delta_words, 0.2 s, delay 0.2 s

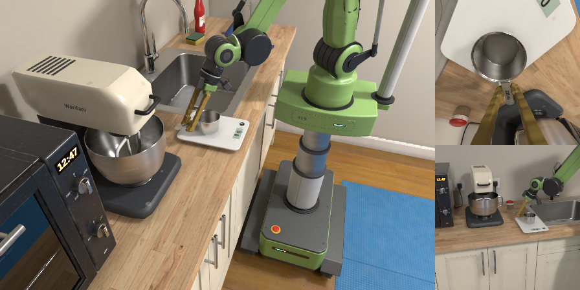R -98 629 844, -41 88 -24, 58 5 -81, 14. Camera 1607, 0 65 76, 100 0 0

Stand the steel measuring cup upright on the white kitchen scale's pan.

R down 3 tipaway 0 open 29
